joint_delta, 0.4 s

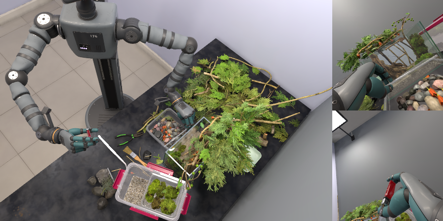R joints 78 22 -97 59 -140 -49 -79, 549 77 1129, -20 97 -9, 73 21 65, 69, tips 15 6 125, 24 101 125, 6 79 125, -10 42 59, -22 41 54. L joints 14 82 -78 103 -42 -72 150, 364 484 832, 54 34 -77, -60 -49 -63, 3, tips 15 -37 124, 23 -55 125, 7 -55 125, -10 -42 56, -22 -41 51. Torso joints 752. Camera 925 277 2042, -48 7 -88, -1 100 8

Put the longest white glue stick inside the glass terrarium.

R500500500500500500500485t500506500i500497500m500498499r500500500l501500500 L510577522628541440450497t501492497i499504499m500504498r499499499l500500500
